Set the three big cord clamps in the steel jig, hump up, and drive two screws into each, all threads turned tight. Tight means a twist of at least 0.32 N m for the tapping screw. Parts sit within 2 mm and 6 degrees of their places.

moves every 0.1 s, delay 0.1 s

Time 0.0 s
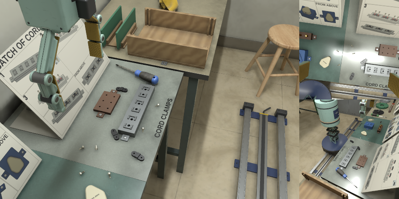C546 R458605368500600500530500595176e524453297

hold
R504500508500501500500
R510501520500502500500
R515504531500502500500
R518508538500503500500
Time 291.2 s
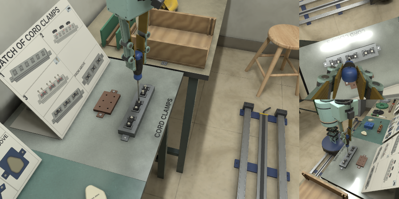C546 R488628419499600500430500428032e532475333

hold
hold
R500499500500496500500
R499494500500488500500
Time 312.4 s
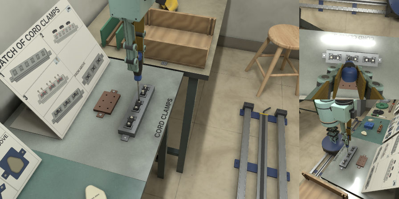C546 R487629418500600500451500413032e531475334

R501505501500531501500
R500505501500515501500
hold
R499505500
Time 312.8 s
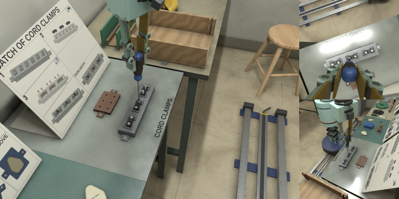C546 R487629419500600500430500429032e532475334

hold
R500501499500498501500
R500495500500492500500
R499493499500481500500
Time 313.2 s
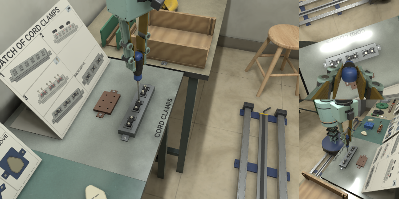C546 R487628419500600500434500425032e532475333

R499495499500468500500
R499499499500461500500
R500500498500460500500
R500499498500460500500
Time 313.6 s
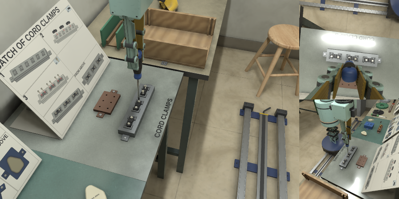C546 R487627418500600500476500403032e532474333

R500500498500460500500
R500500498500460500500
R501500499500461500500
R501499499500461500500
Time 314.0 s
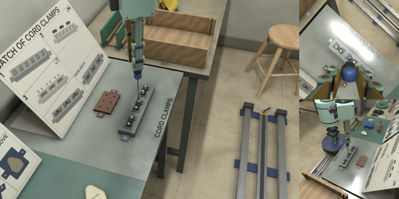C546 R487627417500600500537500407032e532473332

R501500499500461500500
R501500498500461499500
R502500498500461499500
R502500499500461499500
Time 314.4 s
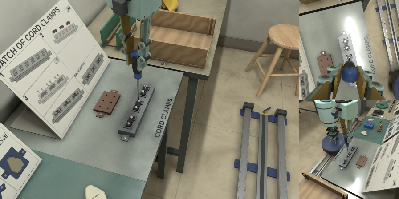C546 R488627417500600500587500450032e532473332

R502500500500461500500
R501500500499461500500
R502499500499461500500
R502500500500461500500
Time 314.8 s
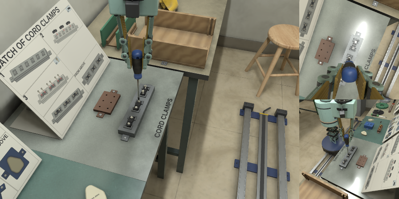C546 R489627417500600500600500509032e533473332

R502500500500461500500
R501500501500462500500
R501500501500462500500
R501500501500461500500
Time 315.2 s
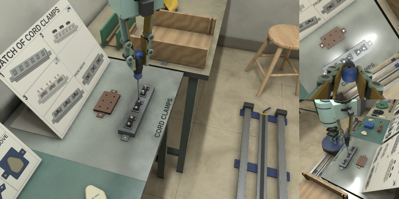C546 R489627417500600500577500563032e533473332

R501499501501461500500
R501499502501461500500
R501500501500461500500
R500500502500461500500
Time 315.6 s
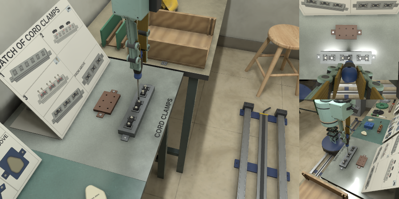C546 R490627417500600500528500596032e533473332

R500500502500461500500
R500500502500461500500
R500501502500461500500
R499501501500461500500
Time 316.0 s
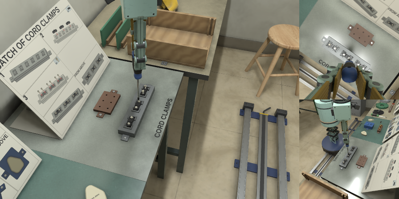C546 R490627418500600500468500595032e533474333

R499501501501461500500
R499502501501461500500
R499502501500463500500
R499504501500479500500
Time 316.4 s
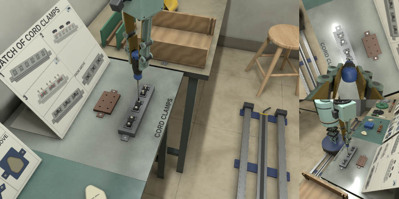C546 R489628419500600501425499566032e533474333

R500506500500499500500
R501505499500518500500
R501505499500533500500
R501505499500539500500
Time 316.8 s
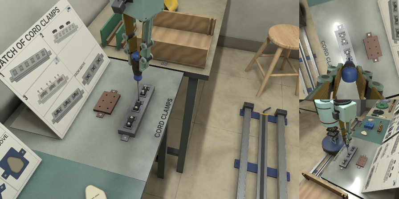C546 R489629419500600500429500571032e533474334

R500505499500541500500
R501505498500541501500
R501505498500541501500
R500505498500542500500
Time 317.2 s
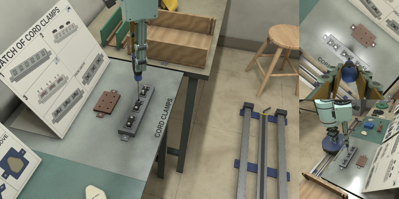C546 R490629418500600500482500598032e533474333

R499505499500542500500
R499505498500541500500
R500505498500541501500
R499505498500541501500
